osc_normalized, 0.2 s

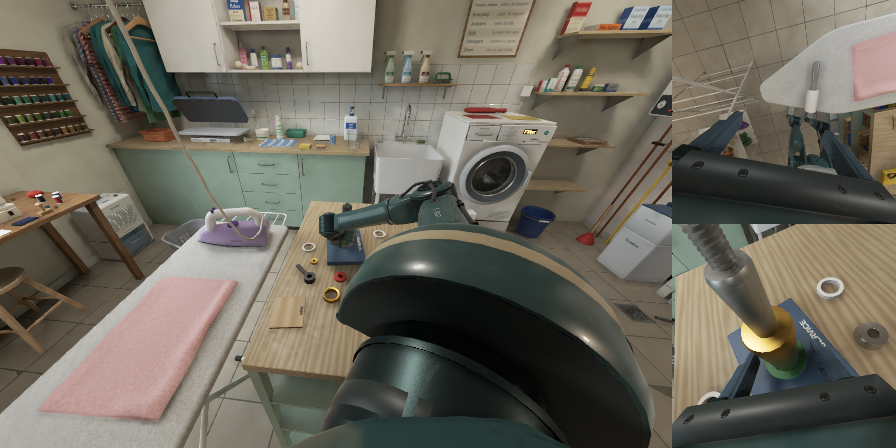R 408 -676 54, 14 -70 -71, -98 -20 1, 70. L 436 322 427, 0 0 -100, 0 -100 0, 110. Base. Head -58 33. Camera 76 -76 564, 44 -71 -55, -85 -53 0

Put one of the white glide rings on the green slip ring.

[-0.004, 0.019, 0.020, 0.000, 0.000, 0.000, -0.28, 0.000, 0.000, 0.000, 0.000, 0.000, 0.000, -1.00, 0.000, 0.000, 0.000, 0.000, 0.000]
